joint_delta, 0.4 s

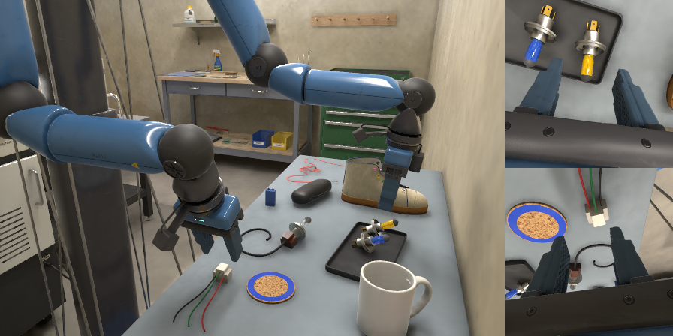R joints -14 -5 95 25 -90 -88, 369 -44 87, -11 41 -91, -98 -21 2, 46. L joints 11 24 63 0 -94 -1, 548 303 101, -10 -2 -99, -17 99 0, 57. Torso joints 845. Base. Camera 750 -472 436, -56 76 -33, 81 59 0

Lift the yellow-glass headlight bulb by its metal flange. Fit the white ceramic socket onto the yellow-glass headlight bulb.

R500491495507511462500 L500500490502511501500 B500500500
